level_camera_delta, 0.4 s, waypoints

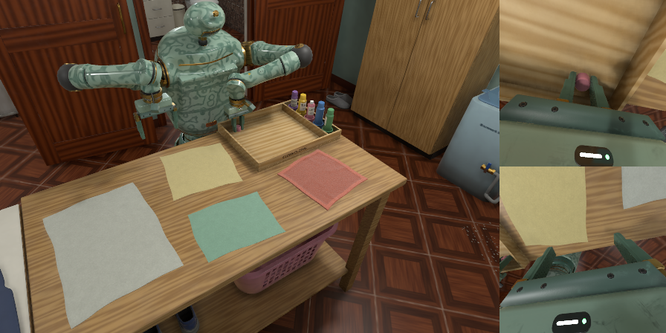R -316 615 933, 0 100 1, -85 0 -53, 110. L -49 774 1191, 1 100 -1, -84 0 -54, 25. Base. Camera 795, 0 64 77, 100 0 0

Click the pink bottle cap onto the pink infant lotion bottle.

R500500500 L564416494500500500490 B500500500
